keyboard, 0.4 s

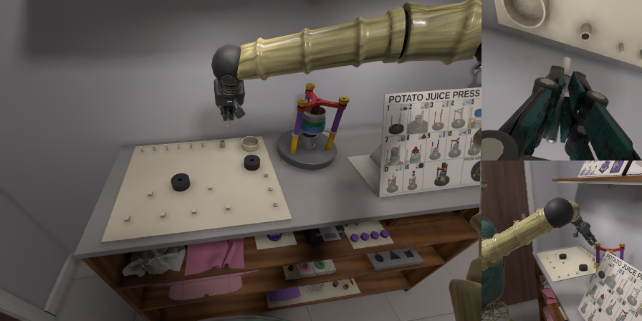R -42 358 654, -8 82 56, -99 0 -14, 9. Base. Head -3 41. Camera 525, 0 66 75, 100 0 0

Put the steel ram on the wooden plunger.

> d66 r62 s3 x9
